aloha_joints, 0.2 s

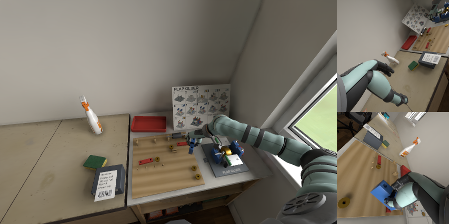R joints 16 69 -25 109 94 -56 -8, 427 -309 843, 0 0 -100, 67 74 0, 15, tips 12 24 104, 17 51 106, 3 53 105. L joints -14 87 44 123 129 -90 26, 358 379 1119, 0 0 -100, -87 50 0, 64, tips 13 -1 104, 17 -78 106, 3 -77 105. Torso joints 264. Base. Head -22 36. Camera 127 -33 1399, 69 -30 -66, -37 -93 4
[-0.242, 1.517, 0.775, 2.138, 2.250, -1.563, 0.454, 0.79, 0.013, -0.001, 0.104, 0.017, -0.078, 0.106, 0.003, -0.077, 0.105, 0.277, 1.206, -0.440, 1.897, 1.633, -0.972, -0.134, 0.19, 0.012, 0.024, 0.104, 0.017, 0.051, 0.106, 0.003, 0.053, 0.105, 0.264, 0.000, 0.000, 0.000, -0.383, 0.627]

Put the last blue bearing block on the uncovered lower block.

[-0.242, 1.519, 0.780, 2.137, 2.254, -1.567, 0.457, 0.79, 0.013, -0.001, 0.104, 0.017, -0.078, 0.106, 0.003, -0.077, 0.105, 0.168, 1.317, -0.309, 1.811, 2.043, -1.081, -0.594, 0.00, 0.014, 0.044, 0.098, 0.017, 0.038, 0.101, 0.003, 0.048, 0.102, 0.262, 0.000, 0.000, 0.000, -0.381, 0.628]
